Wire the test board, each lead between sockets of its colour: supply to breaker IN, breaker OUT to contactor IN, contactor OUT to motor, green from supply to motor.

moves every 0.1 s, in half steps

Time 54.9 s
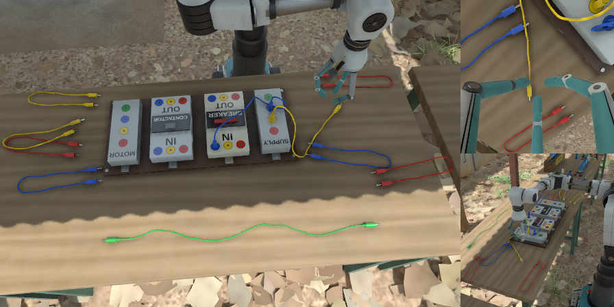C564 R567692391500600500467500594026t500481700i517510700m484510699e479631411

R559580514500394500500
R549582510498422498500
R539574509498452498500
R525552508
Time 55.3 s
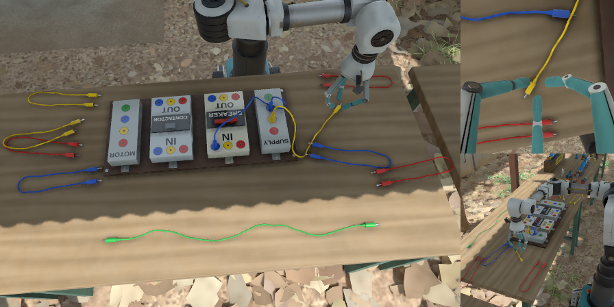C564 R576705393500600500423500563026t500481700i517510700m484510699e487638412

hold
hold
hold
hold
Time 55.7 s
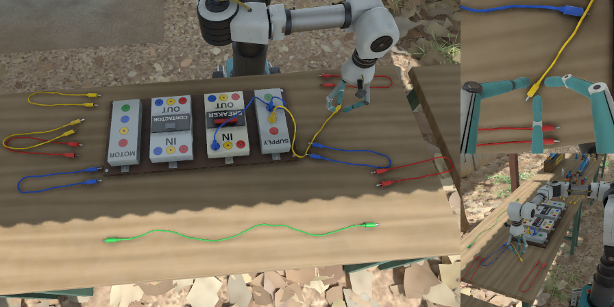C564 R578709393500600500420500560026t500481700i517510700m484510699e488640413

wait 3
R503512514
R504528524500498500500
R504544534500496502500e500520502
R504550534
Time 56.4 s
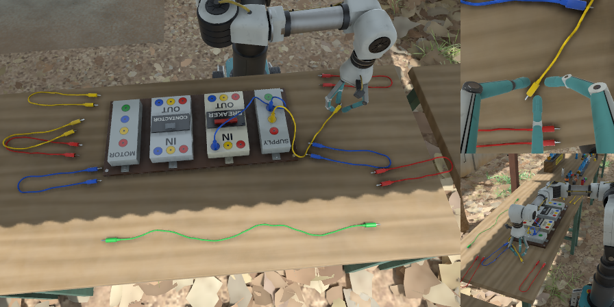C564 R578712395500600500420500560026t500481700i517510700m484510699e487642413

R504548526
R501544518
R501536508
R500530504
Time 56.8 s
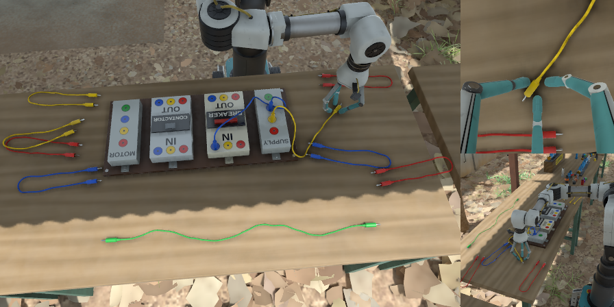C564 R578719399500600500419500559026t500481700i517510700m484510699e488645413

R500522502
hold
Rt500502500i498498500m501499500
Rt500504500i497498500m503498500
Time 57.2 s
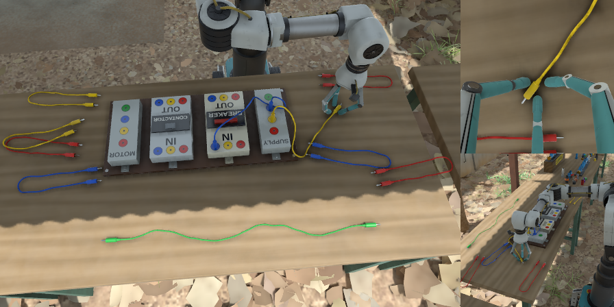C564 R578720398500600500419500559026t500481699i517510699m484510699e488646413

hold
Rt500504500i497498500
Rt500504501i497498501m503498501
Ri497498501
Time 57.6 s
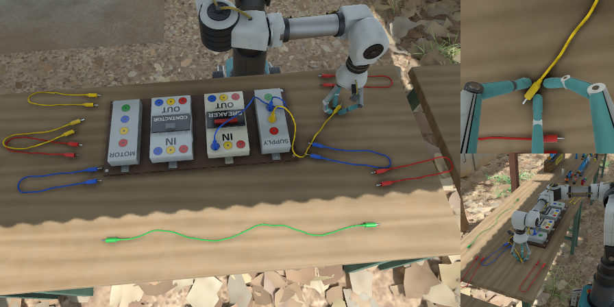C564 R579720398500600499419501559021t500483699i514509699m486509699e488646413

Rt500505500i497497500m503497500
Rt500507499i496497500m504497500
Ri496497500m504497500
Rt500502500i496497500
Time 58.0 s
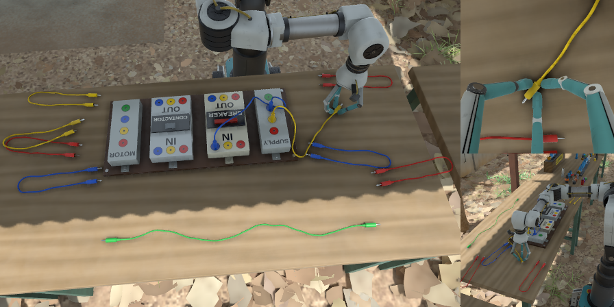C564 R579720398501600499419501559014t500485700i511506699m489506699e488646413

Rt500504499i496498499m504498499
Rt500510496i490494495m511494495
R498514504t500516494i484491493m518491492
Ri485490493m515490493
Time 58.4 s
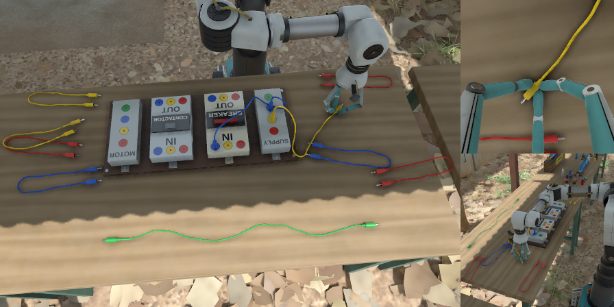C564 R579720398501600499419501559007t500486698i507506698m495506697e488646413

Rm509490495
Ri487489494m507489496
Ri488489494
Rm507489496
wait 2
R498478502i489488494m506488496
R494444498502504500500
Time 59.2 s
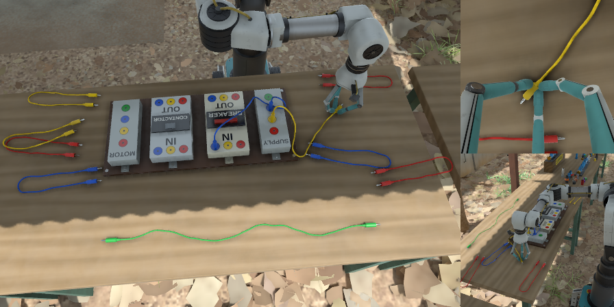C564 R579720398500600499419501559006t500486698i507505698m496505697e487646413

R479404489504522494500
R461378483507544485500t500512497i496492498m500492499e433452485
R442374474512568479500e403458483
R430384471518586477500t500514496e383470487
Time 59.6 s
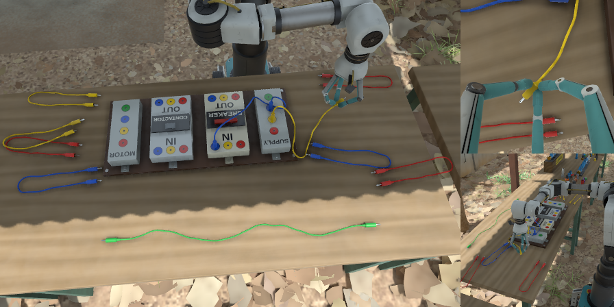C564 R574705396506600502431503572007t500485699i507504698m494504698e479640411

R421398468526598474500t500515495m500491499e371484491
R415414466530604474500
R409430463536606475500
R407446461542606477500t500514495i496491497
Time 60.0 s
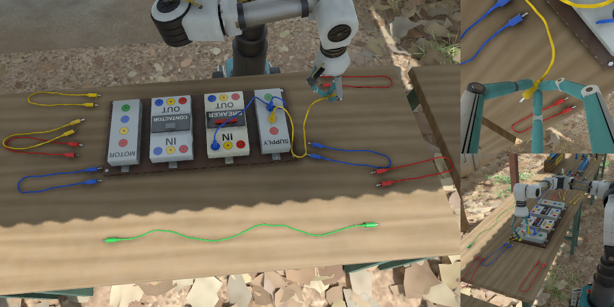C564 R563691391523597508477498597007t500486699i507505698m494504698e459638410

R405460459549604480500
R405472459553602480500e374526525
R405480461557602484500
R405488461561600483500
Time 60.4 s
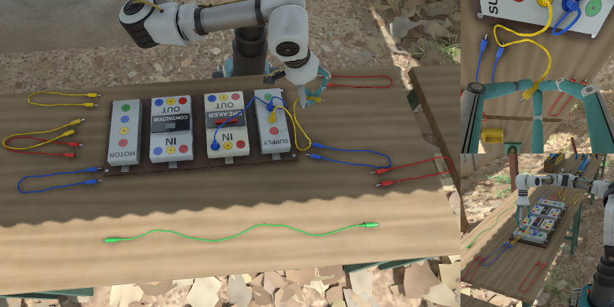C564 R549686386540590515529472592007t500486699i507504698m494504698e440642414

R405492461567596487500
R405496461571594489500
R405496459576590490500e413524542
R405498461580588492500e419520542
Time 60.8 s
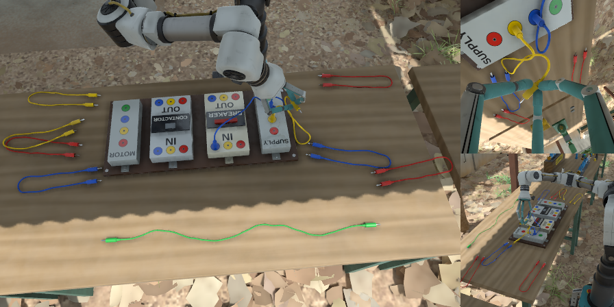C564 R535684380556580521563442552007t500486699i507504698m494504698e424646420

R405498459584584492500e429516539
R405500459588580494500
R403498457590576495500
R401498457592570497500
